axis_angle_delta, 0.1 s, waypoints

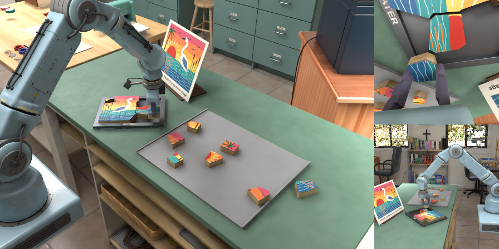R 598 45 58, -1 1 -100, 68 74 0, 42. Base. Camera -91 -781 754, 58 56 -59, 69 -73 -1

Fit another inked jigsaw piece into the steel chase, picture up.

position: 0.0 0.1 -0.8; gripper: 3.2
base: 0.0 0.0 0.0
